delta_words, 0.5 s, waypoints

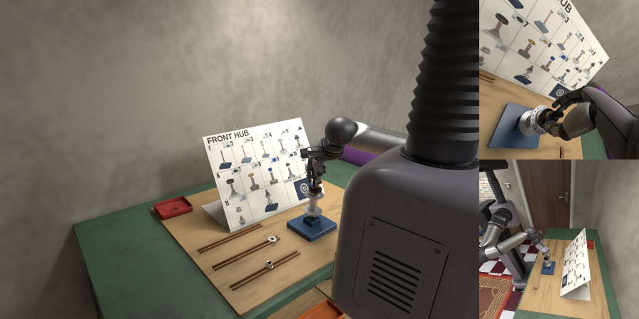R 212 380 780, 0 100 -2, -11 2 99, 25, tips 13 20 104, 20 58 105, 5 58 105, -8 34 54. Base. Camera 549, 0 37 93, 100 1 0

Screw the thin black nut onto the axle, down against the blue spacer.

R right 4 away 1 tipaway 1 ccw 70 close 1t500500500i500501500m500500500r500500501 B500500500
